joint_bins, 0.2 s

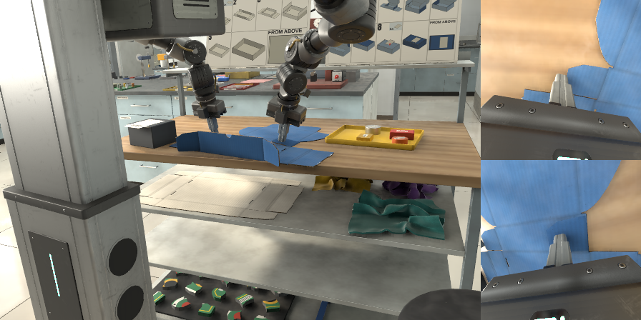R joints 66 14 -96 69 -46 -18 -44, 604 -56 23, 27 28 -92, 2 -96 -29, 0. L joints 71 22 -105 68 -52 -19 -49, 619 213 14, 26 0 -96, -6 -100 -1, 0. Torso joints 835. Base. Camera -508 -583 331, 81 50 -29, 51 -86 -5

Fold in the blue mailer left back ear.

128 128 128 129 128 128 128 1 129 128 129 130 126 127 130 0 128 128 128 128
